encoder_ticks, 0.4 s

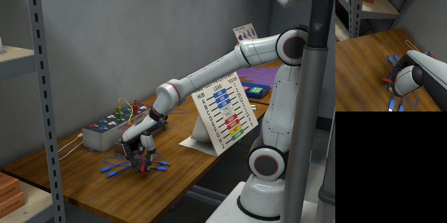R joints -11 -12 136 3 32 -26, 471 118 912, -11 -4 -99, 93 35 -11, 1, tips 19 47 176, 24 74 176, 9 64 90, -14 59 80, -31 59 72. Torso joints 434. Base. Camera -224 1035 1560, 50 -79 -36, -84 -54 1
1927,1907,3590,2085,2407,1747,1,19,47,176,24,74,176,9,64,90,-14,59,80,-31,59,72,434,0,0,2048

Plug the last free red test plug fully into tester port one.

1927,1908,3588,2084,2407,1748,0,20,60,173,26,63,172,9,63,90,-14,60,80,-31,59,72,434,0,0,2048
